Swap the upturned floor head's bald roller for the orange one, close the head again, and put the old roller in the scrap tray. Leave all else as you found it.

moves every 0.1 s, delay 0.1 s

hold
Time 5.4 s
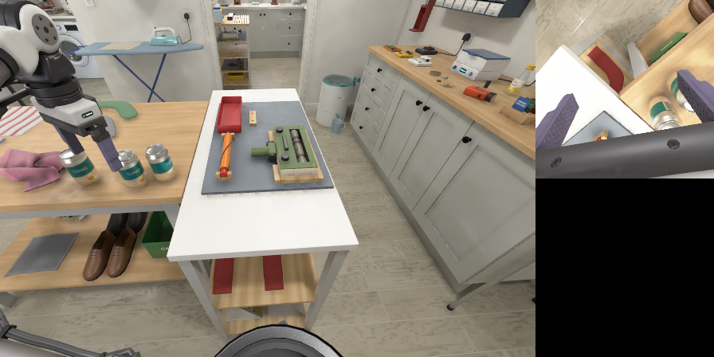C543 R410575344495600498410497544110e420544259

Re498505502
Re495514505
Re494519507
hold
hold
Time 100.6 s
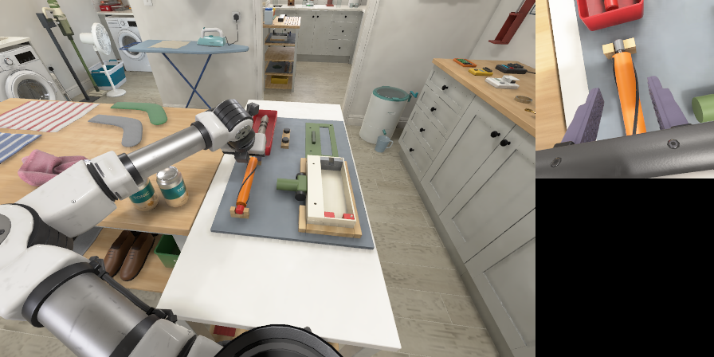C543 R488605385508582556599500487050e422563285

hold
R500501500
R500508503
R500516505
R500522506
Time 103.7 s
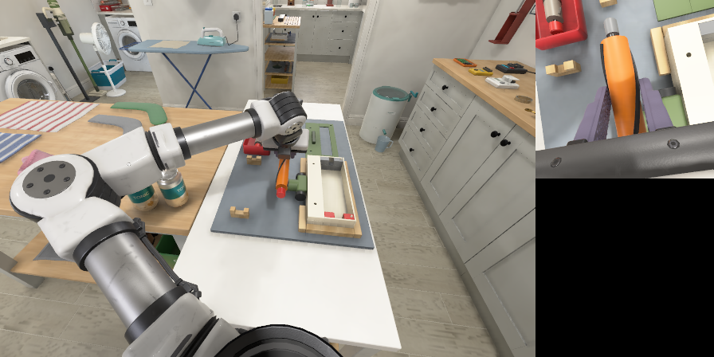C543 R517601383507583555599500487033e434556301

R554500493
R554499493
R550503494499500500500
R543510495
R530516496
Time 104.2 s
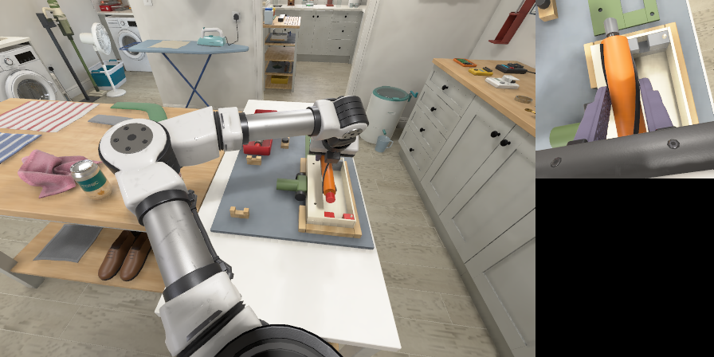C543 R546603380507584554599500487033e453552317

R515520497
R505516499
hold
R500501500
hold
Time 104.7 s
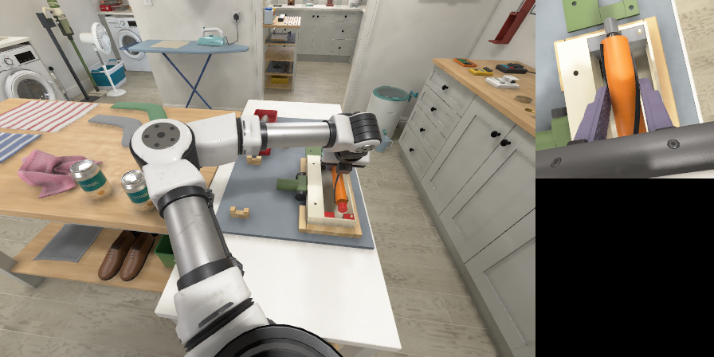C543 R552610379507584554599500487033e460555323

hold
R499507499
R499514499
R500514500
R500512500
R500510499
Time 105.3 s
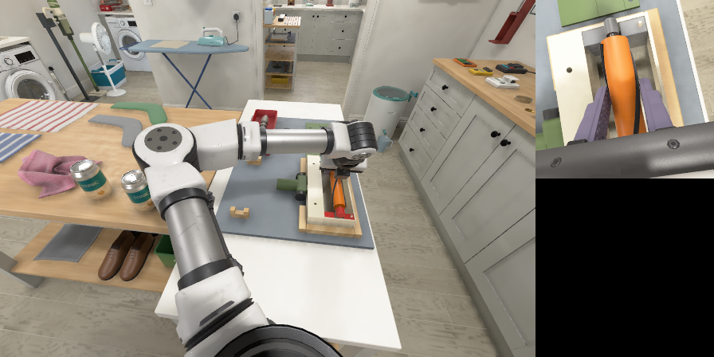C543 R552615379508584554599500487033e460557323

R500508500500501500500
R500507500
R500507500
R500507500
R500506500
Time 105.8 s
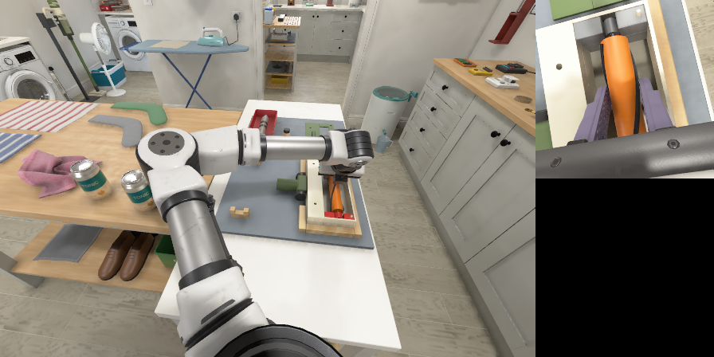C543 R552619379508584554599500486033e460560324

R500504499
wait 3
R499502500
R500502500500500500510
R500502500500500500508
hold
hold
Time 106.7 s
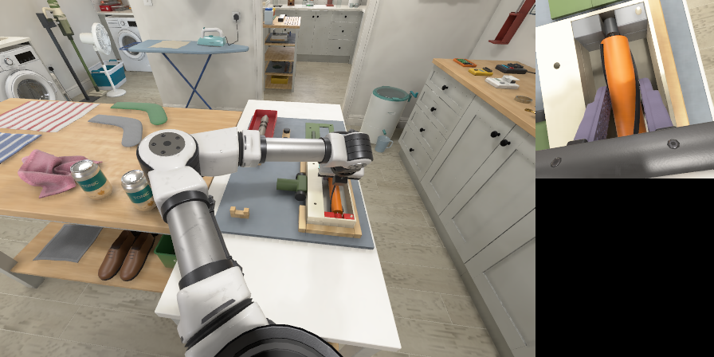C543 R552620379508583555599500486038e460560324

R500498500
R499489500
R499478501500500500495
R500468505
R500465513
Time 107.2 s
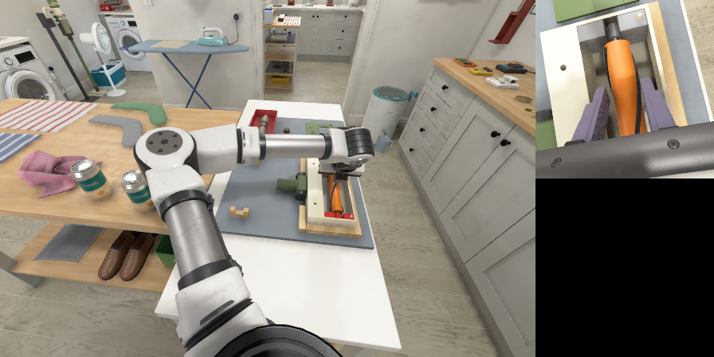C543 R552616379508583555599499486036e459558323

R499477531
R498492548501500500500
R497502556502499499500
R497504557
R497504557502500500500
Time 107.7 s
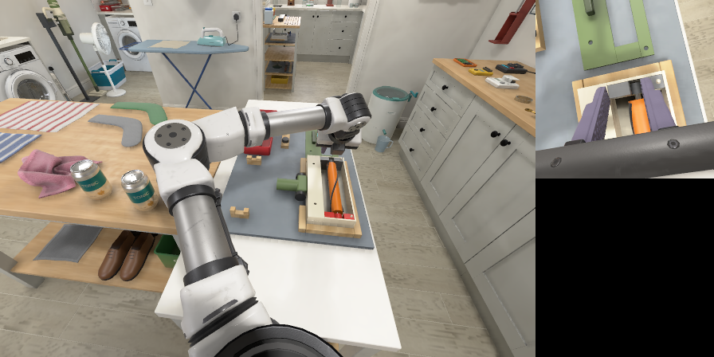C543 R551606398508583555599499487036e464557325

R497504557503500500500
R497504557
R497504557502500500500
R498503556503500500500
R498503554
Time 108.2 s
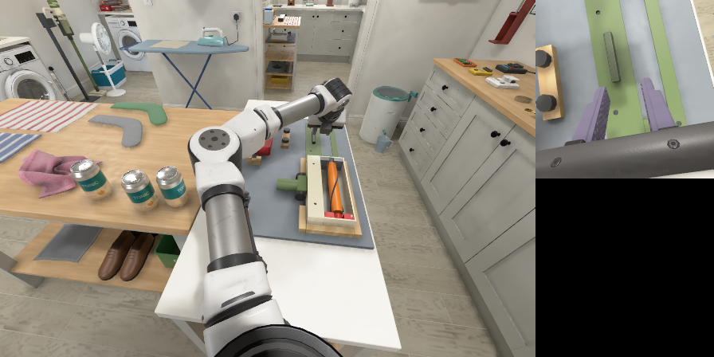C543 R550608429508582557599499487036e479564332

R498503543502500500500
R499503530502500500500
R500501516
hold
R500500501
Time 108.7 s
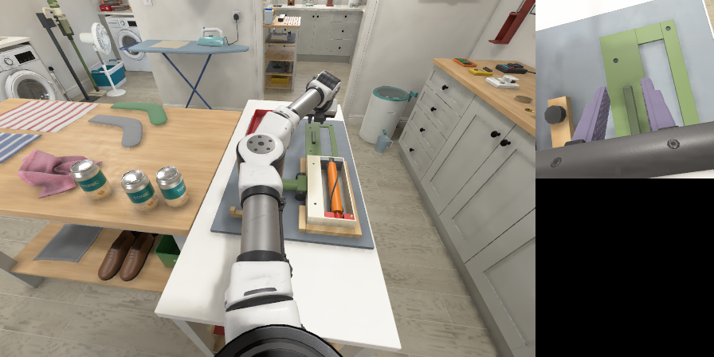C543 R549610448508580559599500487036e497569336

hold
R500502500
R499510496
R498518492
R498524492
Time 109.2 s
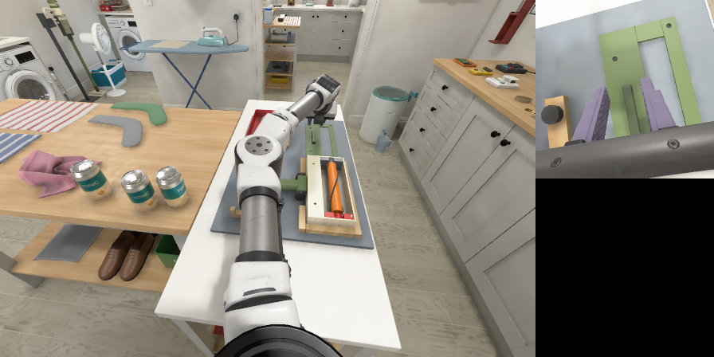C543 R549613447508580559599500487036e496570336

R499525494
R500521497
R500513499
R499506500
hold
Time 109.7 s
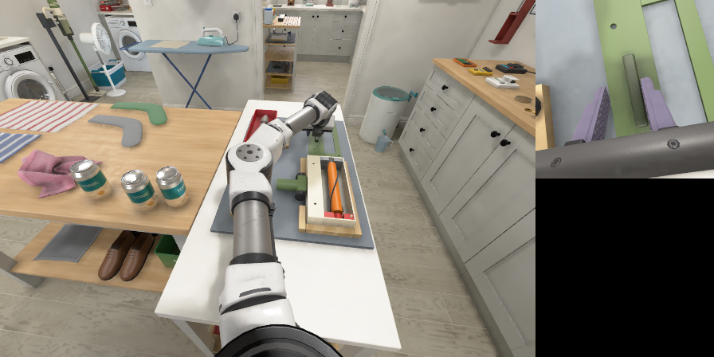C543 R549623445508580560599500487036e491574336

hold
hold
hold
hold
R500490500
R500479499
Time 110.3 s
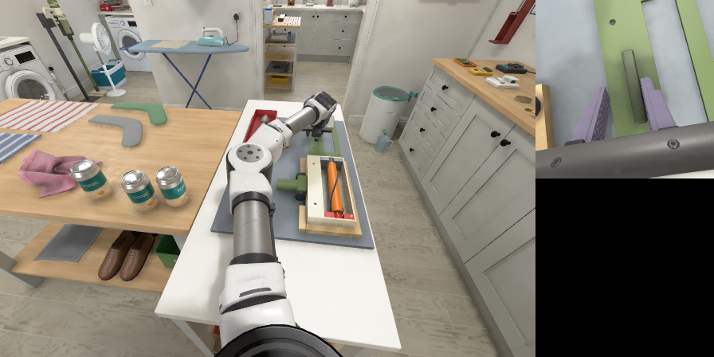C543 R548623445508580560599500487036e491575336

R501467498501500500500
R502463497
R505479492
R508498488
R505504492
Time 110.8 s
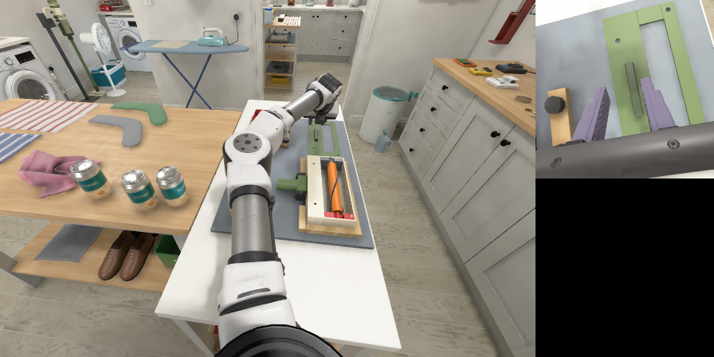C543 R549609444508579560599500487036e490568335

R502502497
hold
hold
R500492500
R500486503
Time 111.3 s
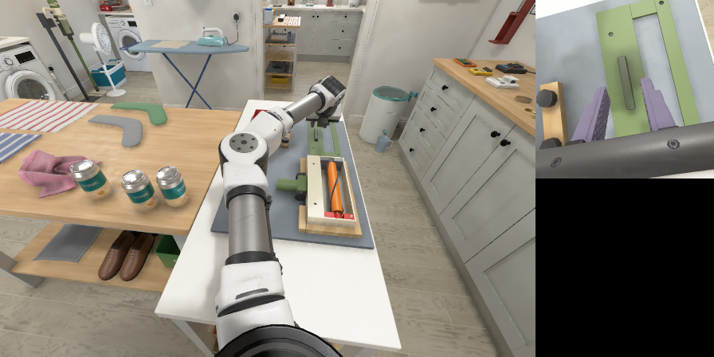C543 R551610441508579560599500487036e489568335

R502492517
R504504530501500500500
R505510529504500500500
R503508521506500500500
R500503511
